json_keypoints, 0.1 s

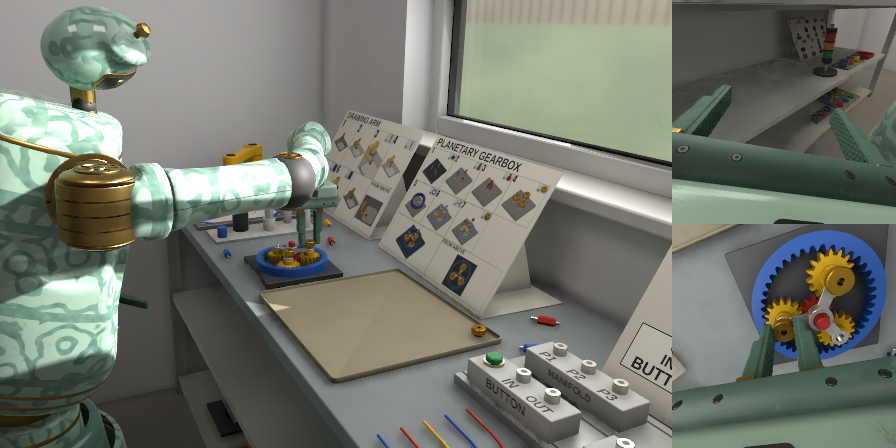R 589 73 828, 0 0 -100, -99 13 0, 22. L 232 309 607, 69 -72 -7, -71 -66 -25, 110. Base. Camera 24 -1100 1276, 45 84 -30, 88 -47 1
{"right": {"points": [589.3, 73.6, 947.6, 610.4, 70.4, 827.6, 568.3, 75.8, 827.6]}, "left": {"points": [150.0, 396.3, 615.5, 186.0, 266.9, 591.3, 278.9, 352.1, 623.2]}, "base": [0.0, 0.0, 0.000]}

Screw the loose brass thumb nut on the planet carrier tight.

{"right": {"points": [589.3, 74.2, 948.0, 597.1, 67.4, 828.0, 581.0, 80.0, 828.0]}, "left": {"points": [149.9, 396.4, 615.5, 185.9, 267.0, 591.3, 278.7, 352.2, 623.2]}, "base": [0.0, 0.1, 0.000]}
